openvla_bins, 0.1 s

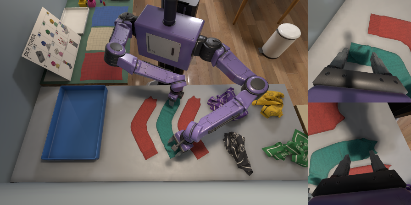R 123 -17 1017, 1 43 90, 51 -78 36, 59. L 109 244 880, -34 55 76, -46 -80 38, 70. Base. Camera 1757, -1 -42 -91

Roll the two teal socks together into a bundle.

129 129 134 126 127 128 150 137 129 124 131 134 126 190 128 128 128
